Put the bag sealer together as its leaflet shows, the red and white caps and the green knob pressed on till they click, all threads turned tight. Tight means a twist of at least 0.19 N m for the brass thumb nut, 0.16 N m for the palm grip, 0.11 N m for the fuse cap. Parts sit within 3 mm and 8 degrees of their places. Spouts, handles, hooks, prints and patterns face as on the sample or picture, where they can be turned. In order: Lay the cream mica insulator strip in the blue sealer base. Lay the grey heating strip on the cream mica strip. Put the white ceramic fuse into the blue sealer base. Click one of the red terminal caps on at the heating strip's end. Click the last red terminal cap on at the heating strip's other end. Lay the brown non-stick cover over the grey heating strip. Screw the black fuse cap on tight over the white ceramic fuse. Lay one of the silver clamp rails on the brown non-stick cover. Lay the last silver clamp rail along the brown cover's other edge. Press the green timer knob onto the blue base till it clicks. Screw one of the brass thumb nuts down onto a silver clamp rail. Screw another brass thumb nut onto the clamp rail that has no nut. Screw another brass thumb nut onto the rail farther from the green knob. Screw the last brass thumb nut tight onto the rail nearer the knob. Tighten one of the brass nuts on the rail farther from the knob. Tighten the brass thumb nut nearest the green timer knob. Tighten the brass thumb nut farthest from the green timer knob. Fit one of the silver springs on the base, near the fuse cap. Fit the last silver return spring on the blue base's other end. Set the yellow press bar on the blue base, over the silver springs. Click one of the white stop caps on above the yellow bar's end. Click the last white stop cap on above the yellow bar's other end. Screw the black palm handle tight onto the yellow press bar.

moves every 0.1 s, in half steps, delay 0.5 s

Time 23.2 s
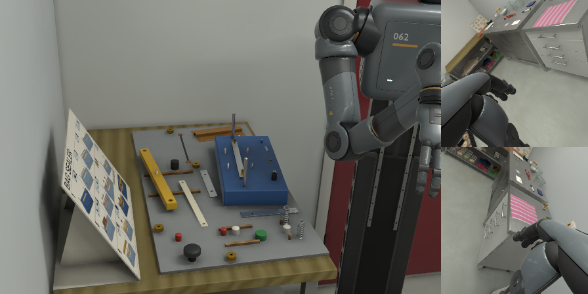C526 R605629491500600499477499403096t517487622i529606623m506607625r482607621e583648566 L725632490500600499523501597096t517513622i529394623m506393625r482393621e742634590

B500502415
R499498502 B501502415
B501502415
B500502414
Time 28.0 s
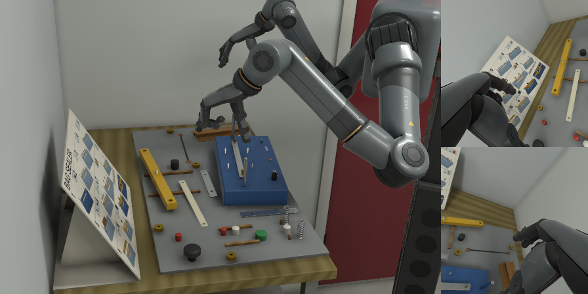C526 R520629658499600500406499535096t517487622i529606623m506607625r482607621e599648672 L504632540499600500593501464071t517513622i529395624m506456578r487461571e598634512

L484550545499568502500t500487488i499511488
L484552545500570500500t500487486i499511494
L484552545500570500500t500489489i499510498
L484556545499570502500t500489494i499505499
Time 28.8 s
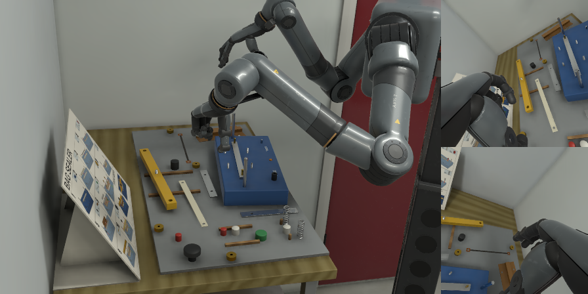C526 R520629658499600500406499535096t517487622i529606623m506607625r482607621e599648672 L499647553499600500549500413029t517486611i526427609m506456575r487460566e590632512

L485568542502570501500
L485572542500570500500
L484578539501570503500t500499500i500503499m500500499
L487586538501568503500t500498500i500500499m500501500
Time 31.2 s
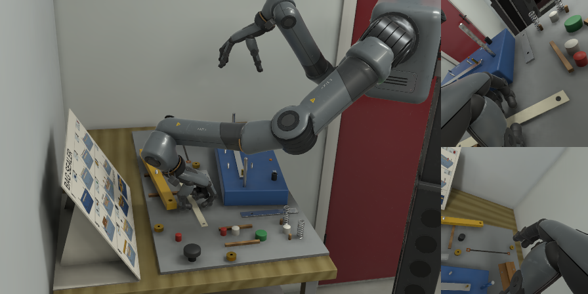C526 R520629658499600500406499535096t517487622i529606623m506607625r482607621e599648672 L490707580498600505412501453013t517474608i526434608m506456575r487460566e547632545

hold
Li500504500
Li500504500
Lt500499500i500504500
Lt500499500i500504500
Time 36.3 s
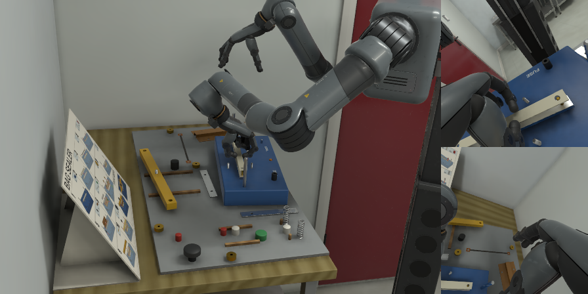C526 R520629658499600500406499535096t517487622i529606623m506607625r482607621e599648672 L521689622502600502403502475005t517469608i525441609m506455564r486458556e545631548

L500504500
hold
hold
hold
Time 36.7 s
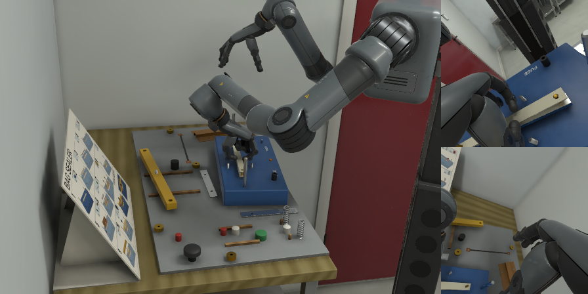C526 R520629658499600500406499535096t517487622i529606623m506607625r482607621e599648672 L521692622502600502403502475005t517469608i525441609m506455564r486458556e545632549

Rm500493500r500499500
Rm500467495r502480501
Rm500444474r504448488
Ri500499500m500448458r505437459
Rm500470460r503456448
Rr501484459
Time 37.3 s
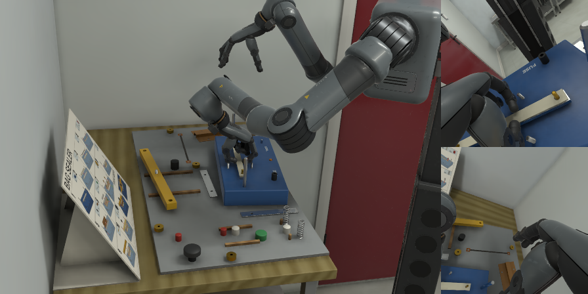C526 R520629658499600500406499535096t517487622i529606623m506607625r482607621e599648672 L521693622502600502403502475005t517469608i525441609m506455564r486458556e546632549

Rm500497492r500498482
Rm500499494r500500494
Rt500503501i499492502m500500496 Lt501495499i499506497
Rt500508502i499487502 Lt501498500i500502499
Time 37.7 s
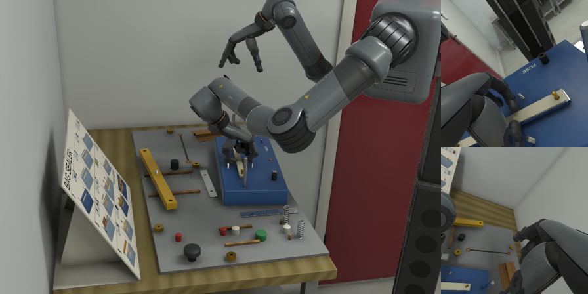C526 R520629658499600500406499535076t517487622i529606624m506553602r486556609e599648672 L521693622502600502403502475005t517469608i525441610m506455564r486458556e546632549

Rt500511501i499484498e498498514 Lt500501500i500499500
Rt500510501i499489495 Lt500502500i500498500
Rt500510498i499490489 Lt500503500i500497500
Rt500511492i499489486 Lt500504500i501494500m500501503r500501502
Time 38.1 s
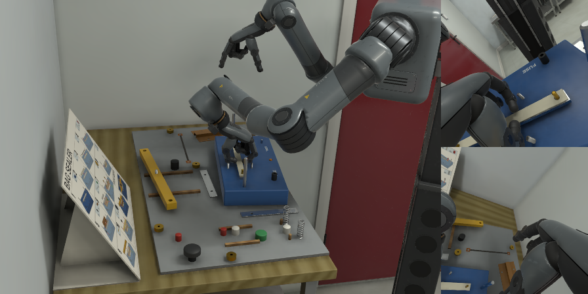C526 R520629658499600500406499535071t517487622i529605624m506543578r487540568e599648672 L521693622502600502403502475005t517469608i525441610m506455564r486458556e546632549

Rt500512487i499489489 Lt500502500m500500506r500501505
Rt500512486i499490494 Li500497500m500500506r500500506
Rt500510491i499490499 Lt500499500m500500506r500501506
Rt500511496i499488500 Lm500501505r500501505
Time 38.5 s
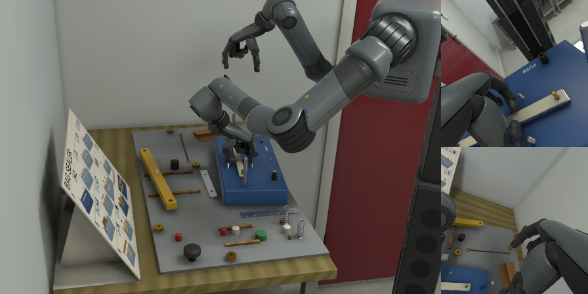C526 R520629658499600500406499535050t517499624i527587621m506544575r487540567e598647674 L521693622502600502403502475006t517470608i525440609m506455564r486458556e546632549

Rt500510498i499490500 Lm500501504r500501504
Rt500511499i499495500 Lm500501503
Ri500497500
Rt500507500 Lm500500501
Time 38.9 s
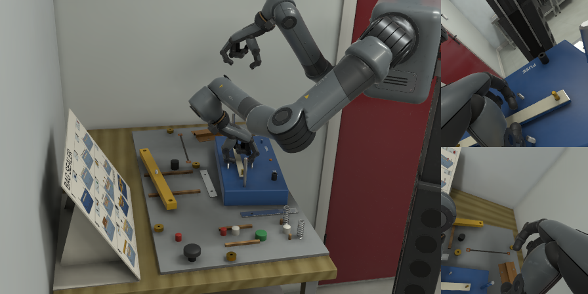C526 R520629658499600500406499535030t517512612i526574609m506544575r487540567e598647674 L521693622502600502403502475011t517473608i526435610m506455569r487459561e546632549

Rt500499499i499493497m500500499r500500499
Rt500497500i500500499m500500499
Rt500501500i500501500m500499500
Rt501507498i500496498m500500499r500500499
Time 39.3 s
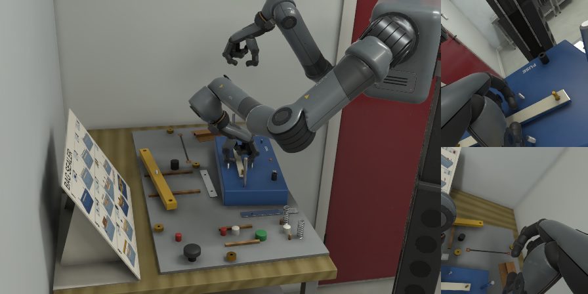C526 R520629658499600500406499535012t517525608i525562609m506544575r487540567e598648674 L521693622502600502403502475010t517472608i526435610m506456574r487460566e546632549

Rt500501500i500501501m500500501r500500501
Rt500501499i500499500m500501500
Rt499499501i500504502m500500501r500500501
Re499500508
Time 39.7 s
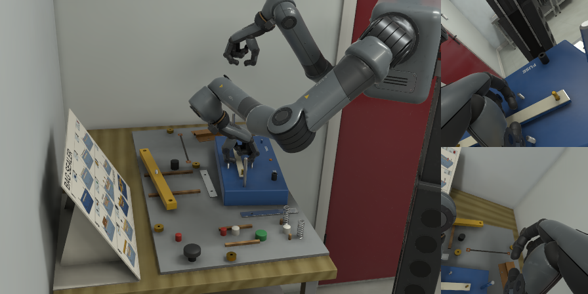C526 R520629658499600500406499535006t517528607i525558607m506544575r487540566e598648674 L521693622502600502403502475010t517472608i526435610m506456575r487460566e546632549

R499502502t500500501e496498518 L500498500
R490510507500498500500e498496530 L500484500
R477522512500494500500e498494543 L498464499500496500500
R459540519500490500500e500490564 L494438495500484500500
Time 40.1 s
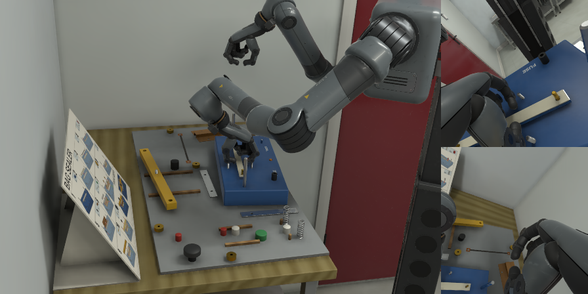C526 R520629658499600500406499535004t518531607i525559608m506544575r487540567e598647674 L521693622502600502403502475010t517472608i526435610m506456575r487460566e546632549

R445556524500488500500e500484581 L488418488500470500500
R437566527499486502500e501478584 L479408479500456500500
R435570528499486502500e502484558 L471406472500446500500
R437574528497486501500e503492528 L464408464498438499500
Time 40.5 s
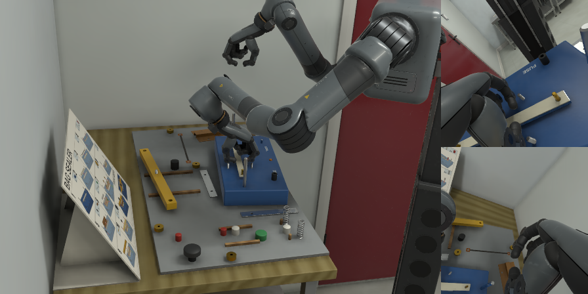C526 R519631659499600500406499534005t517531608i525561609m506544575r487540567e598647680 L521690622502600502403502474010t517472608i526435610m506456575r487460566e545631548

R438576525497486501500 L459412459498434499500
R441578524499486502500 L456418456500432500500
R443582525501486503500 L454424455498430499500
R445584524501486503500 L453430454498430499500
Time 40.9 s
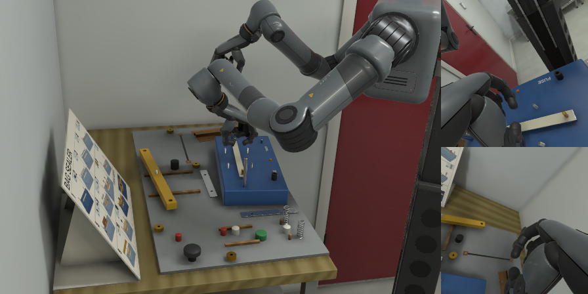C526 R506643664500600500403500525005t517531608i525561609m506544575r487540567e598643696 L517672619500600502413502450010t517472608i526435610m506456575r487460566e547626537

R448586523499486502500 L452436456498432499500
R452590520499488502500 L460454462498444499500
R458592516499488502500 L471474472500460500500
R466596513499490502500e477484492 L482488485500478500500
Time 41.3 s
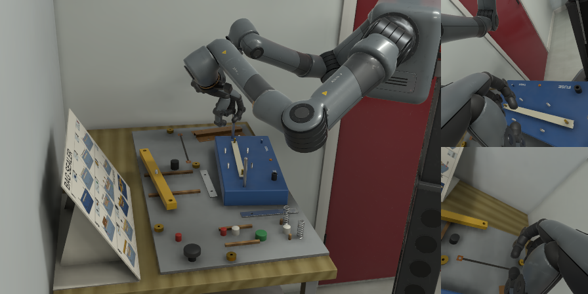C526 R494658669500600500401500516005t517531608i525561609m506544575r487540567e597642697 L509655611499600502443501418010t517472608i526435610m506456575r487460566e550621527

R472594509501492503500e476480496
R482580510501494503500 L500500500
R492558503499494502500
R498530499
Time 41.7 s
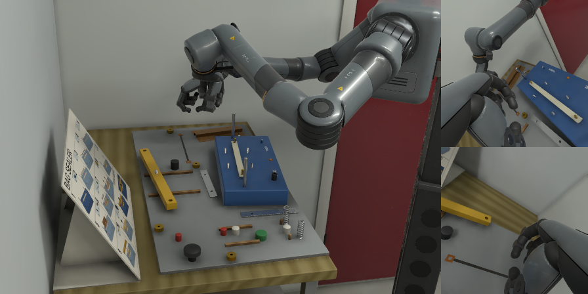C526 R482679675500600500400500505005t517531608i525561609m506544575r487540567e593639695 L498641601499600500493500400010t517472608i526435610m506456575r487460566e556614517

hold
hold
hold
R501518498
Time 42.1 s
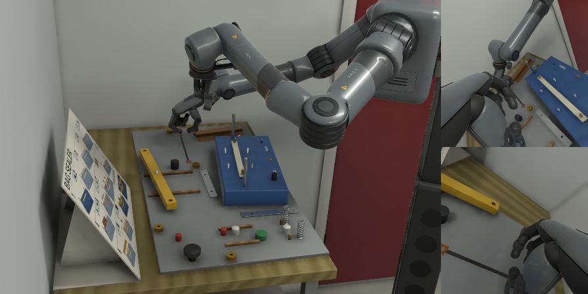C526 R476698677500600500400500500005t517531608i525561609m506544575r487540567e588636693 L497640600500600500499500400010t517472608i526435610m506456575r487460566e556613516

R501534498
R501536498
R499528497
R500520500
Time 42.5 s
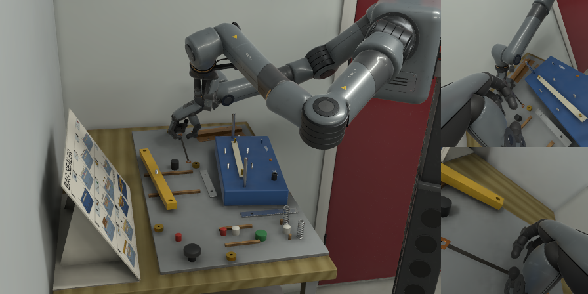C526 R476700677499600500400499499005t517531608i525561609m506544575r487540567e588636693 L497640600499600500499500400010t517472608i526435610m506456575r487460566e556613516

R501512503
R500504500
R500504500501502498500
hold
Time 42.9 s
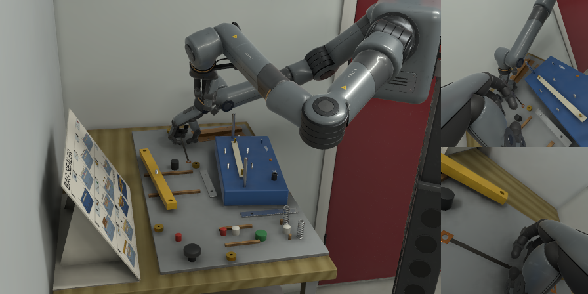C526 R476707677499600500400499498005t517531608i525561609m506544575r487540567e587636689 L497640600500600500499500400010t517472608i526435610m506456575r487460566e556613516

hold
Rt500503500i500498500
Rt500505500i500495500
R500502500
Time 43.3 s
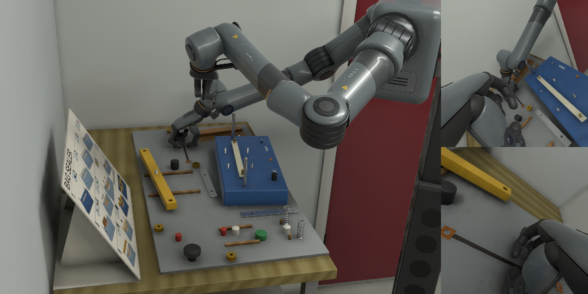C526 R476708677499600500400499498005t517531607i525561609m506544575r487540567e586636688 L497640600499600500499500400010t517472608i526435610m506456575r487460566e556613516

Rt500504500i500495500
R502502501i500495500
Rt500503500i500495500
Ri499495500
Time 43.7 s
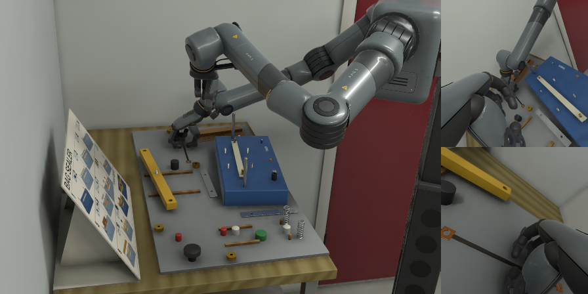C526 R476708677500600500400500499002t517533607i525560609m506544575r487540567e586636688 L497640600499600500499500400010t517472608i526435610m506456575r487460566e556613516

Rt500503500i500499500
Rt500501499i500498499m500500499r500500499
Rt501503498i500497497m500500497r500500497
hold
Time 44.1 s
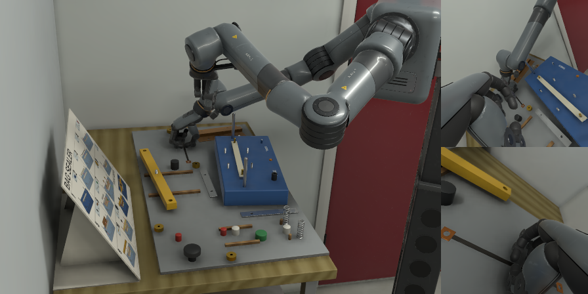C526 R476708677500600500400500499000t517536607i525554609m506544575r487540567e586636688 L497640600500600500499500400010t517472608i526435610m506456575r487460566e556613516

Ri500496498m500500497r500500497
Rt501504499m500500497r500500497
hold
Rm500500497r500500497
hold
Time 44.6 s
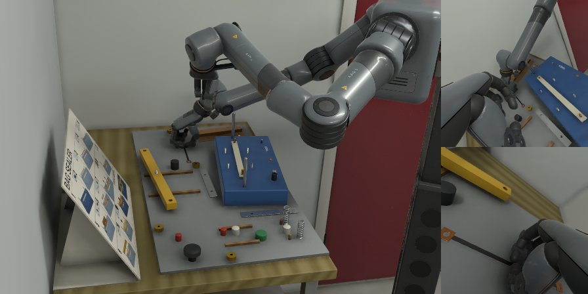C526 R476708677500600500400500499000t517537607i524553609m506544573r487540565e586636688 L497640600500600500499500400010t517472608i526435610m506456575r487460566e556613516

Rm500500497r500501497
R500498500
R503486499m500500497
R506470496
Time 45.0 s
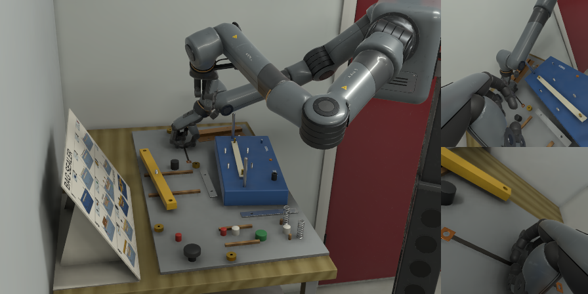C526 R476708677500600500400500499000t517537607i524553609m506544570r487540562e586636688 L497640600499600500499500400010t517472608i526435610m506456575r487460566e556613516

R520452480
R536440464500502500500e538520537
R550440448500504500500e543524531
R559446439500504500500e544528515
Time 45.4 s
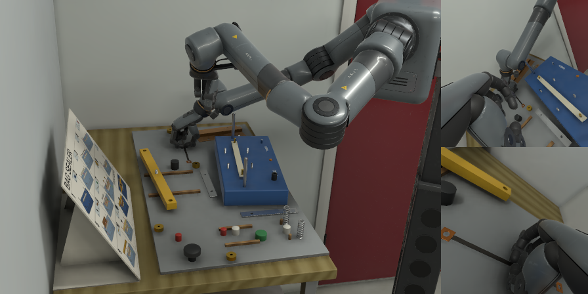C526 R476708677500600500400500499000t517537608i524553609m506544567r487541559e586636688 L497640600500600500499500400010t517472608i526435610m506456575r487460566e556613516

R564452432500504500500e541528501
R565460430500504500500e537526495
R565466429501504498500
R567470429499506497500
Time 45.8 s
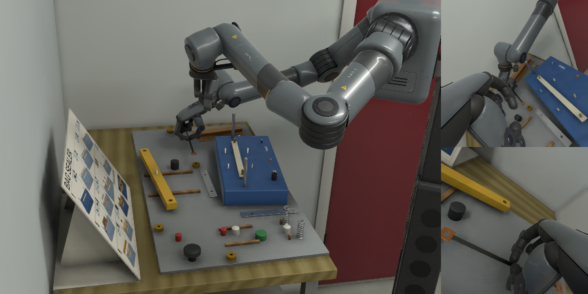C526 R482697671499600500400499500000t517537608i524553609m506544565r487541559e592639694 L497640600500600500499500400010t517472608i526435610m506456575r487460566e556614516

R568474428e525516489
R569482426500504500500e520512489
R569492426500504500500e521514483
R565504429501504498500e512508492
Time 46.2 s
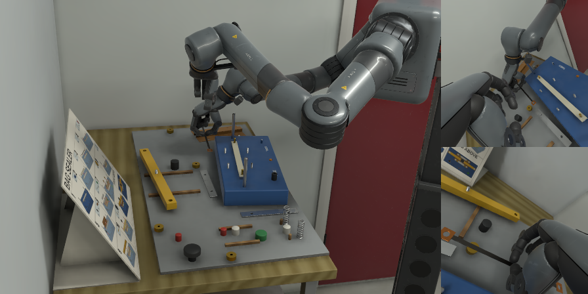C526 R496687656499600500400499504000t517537608i524553609m506544565r487541559e601645695 L497640600500600500499500400010t517472608i526435610m506456575r487460566e556613516

R548520447501504498500e505504498
R528530471e508506497
R513524486
hold
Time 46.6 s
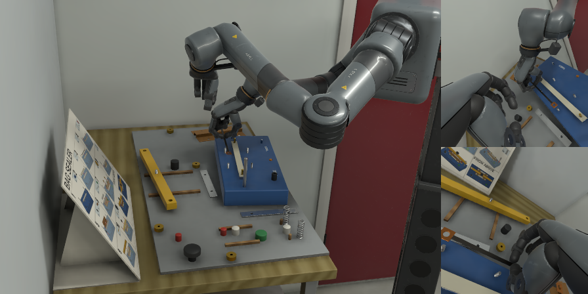C526 R512682639499600500400499508000t517537608i524553609m506544565r487541559e609650691 L497640600500600500499500400010t517472608i526435610m506456575r487460566e556613516

hold
hold
R498504499499500502500
R499508497497502501500
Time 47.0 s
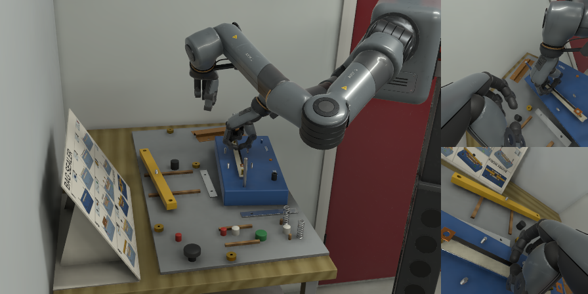C526 R520687631499600500400499510000t517537608i524553609m506544565r487541559e610651691 L497640600500600500499500400010t517472608i526435610m506456575r487460566e556614516

R499508497497502501500
R498506499
R500506500
R502508501
R502512501
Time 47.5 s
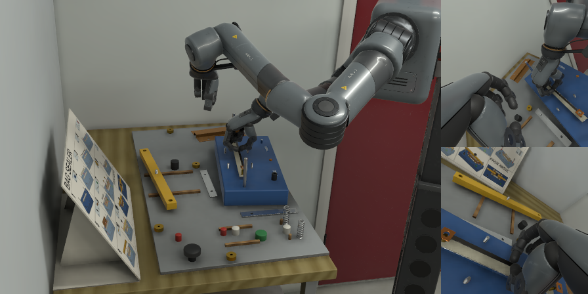C526 R520688630499600500400499510000t517537608i524553609m506544565r487541559e610651691 L497640600500600500499500400010t517472608i526435610m506456575r487460566e556614516

R500516500
R500514500
R500510500
hold
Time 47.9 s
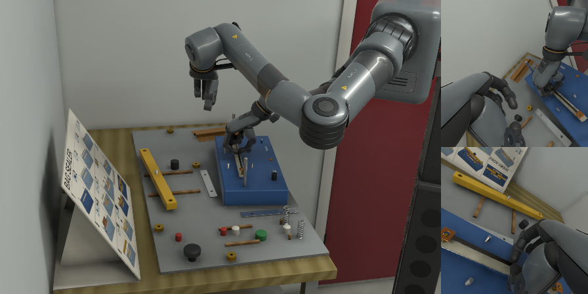C526 R519689630498600499401499511000t517537608i524553609m506544565r487541559e611652690 L497640600500600500499500400010t517472608i526435610m506456575r487460566e556614516

hold
Rt501503498i500497498r500501499
Rt500501499i500499499r500501500
Rt500499500i500501500r500499500
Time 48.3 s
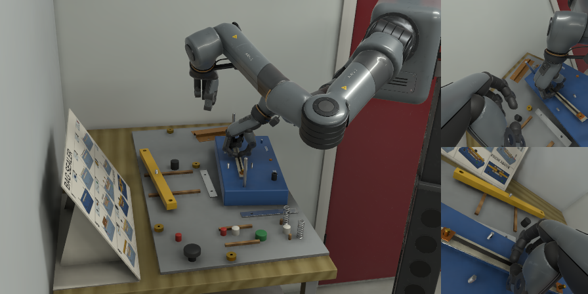C526 R519692630498600499401499511000t517537608i524553609m506544565r487541559e611652690 L497640600500600500499500400010t517472608i526435610m506456575r487460566e556614516

Rt500498500i500502500r500499501
Rt500497500i500503500
Rt500497500i500503500
Rt500495500i501506500m500500502r500500501
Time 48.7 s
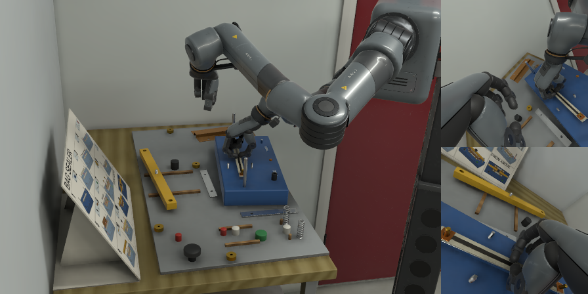C526 R519693630498600499401499511000t517537608i524553609m506544565r487541558e611652690 L497640600500600500499500400010t517472608i526435610m506456575r487460566e556614516

Rm500500505r500499504
Rm500500506r500499506
Rm500500506
Rm500500505r500500504
hold
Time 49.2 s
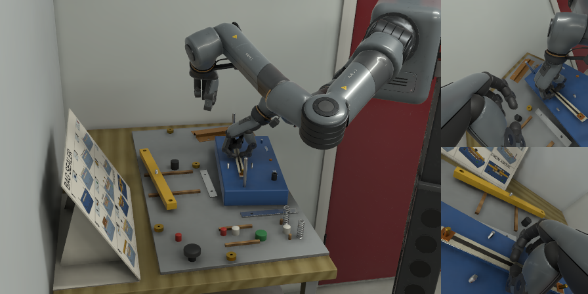C526 R519693630498600499401499511000t517534607i525556609m506544565r487541559e611652690 L497640600500600500499500400010t517472608i526435610m506456575r487460566e556614516

R500498500
R500484500t500501500
R499466506t500502500
R503446528
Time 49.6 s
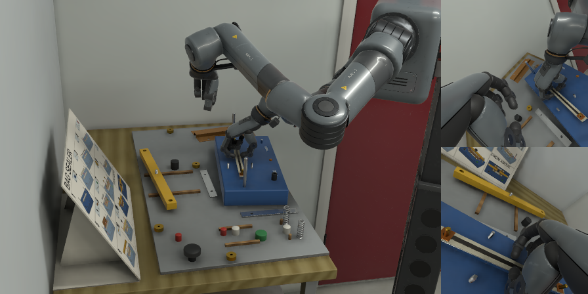C526 R519693630498600499401499511005t517531607i525561609m506544572r487540565e611652690 L497640600500600500499500400010t517472608i526435610m506456575r487460566e556614516

R504434550t500501500
R505432571e508486545
R505438581501502498500e512484551
R505446590e516484551
